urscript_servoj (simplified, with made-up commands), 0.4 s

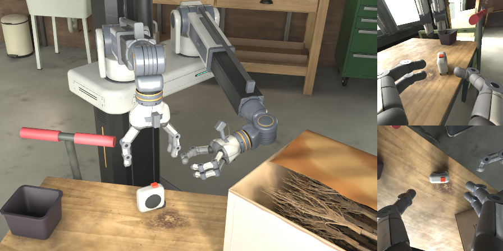R joints 31 105 152 0 -105 -103, 525 -454 1064, 0 0 -100, 31 95 -1, 98, tips 0 -58 145, 12 57 147, -12 57 147. L joints -28 80 239 80 -78 -20, 557 -360 999, -28 -94 -20, -92 32 -21, 48, tips 0 33 129, 12 -32 131, -12 -32 131. Torso joints 651. Camera 1199 -1005 1665, -61 61 -51, 70 71 2
right: servoj([0.5359, 1.8340, 0.152, -0.0064, -1.8348, -1.7913])
right: rq_move(57)
right: set_thumb([0.000, -0.058, 0.145])
right: set_index([0.012, 0.057, 0.147])
right: set_middle([-0.012, 0.057, 0.147])
left: servoj([-0.4808, 1.4012, 0.239, 1.3968, -1.3544, -0.3522])
left: rq_move(157)
left: set_thumb([0.000, 0.033, 0.129])
left: set_index([0.012, -0.032, 0.131])
left: set_middle([-0.012, -0.032, 0.131])
set_torso([0.651])

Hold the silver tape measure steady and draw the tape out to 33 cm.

right: servoj([0.5353, 1.8427, 0.153, -0.0062, -1.8425, -1.7908])
right: set_index([0.012, 0.057, 0.146])
right: set_middle([-0.012, 0.057, 0.146])
left: servoj([-0.4807, 1.4086, 0.238, 1.3962, -1.3552, -0.3451])
left: set_index([0.012, -0.032, 0.130])
left: set_middle([-0.012, -0.032, 0.130])
set_torso([0.603])
